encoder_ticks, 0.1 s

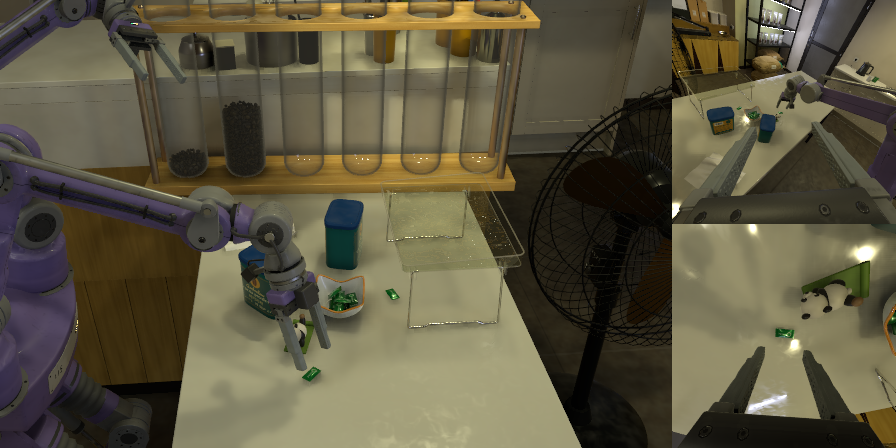R joints 4 16 100 -12 67 40, 542 -267 957, 24 -22 -95, 66 75 0, 55. L joints 43 -30 62 69 95 104, 283 144 1306, 52 -74 -43, -66 -66 35, 80. Torso joints 274. Camera 522 -1129 1779, 6 84 -55, 100 -8 -1
2098,2234,3188,1914,2811,2508,55,2540,1712,2749,2838,3131,3227,80,274

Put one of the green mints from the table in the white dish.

2099,2237,3198,1916,2809,2501,52,2540,1712,2749,2838,3131,3227,80,274
